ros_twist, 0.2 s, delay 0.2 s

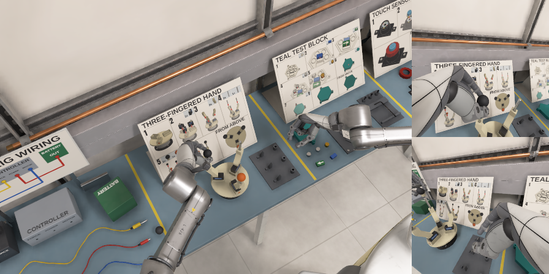R 556 -181 196, 1 64 -77, 100 -1 0, 10, tips 15 32 134, 16 69 136, 7 47 80, -11 43 71. L 675 117 263, -3 -65 -76, -99 13 -8, 13, tips 15 -29 134, 16 -70 136, 7 -47 76, -11 -44 67. Camera 131 446 1407, 44 -27 -85, -59 -81 -5

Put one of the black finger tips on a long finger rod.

right_twist: {linear: {x: 0.000, y: 0.000, z: 0.000}, angular: {x: 0.00, y: 0.00, z: 0.00}}
right_gripper: {position: 0.010}
right_thumb: {thumb_x: 0.000, thumb_y: 0.000, thumb_z: 0.000}
right_index: {index_x: 0.000, index_y: 0.000, index_z: 0.000}
right_middle: {middle_x: 0.000, middle_y: 0.000, middle_z: 0.000}
right_ring: {ring_x: 0.000, ring_y: 0.000, ring_z: 0.000}
left_twist: {linear: {x: 0.004, y: 0.000, z: -0.005}, angular: {x: 0.06, y: 0.19, z: 0.00}}
left_gripper: {position: 0.000}
left_thumb: {thumb_x: 0.000, thumb_y: 0.000, thumb_z: 0.000}
left_index: {index_x: 0.000, index_y: 0.000, index_z: 0.000}
left_middle: {middle_x: 0.000, middle_y: 0.000, middle_z: 0.000}
left_ring: {ring_x: 0.000, ring_y: 0.000, ring_z: 0.000}
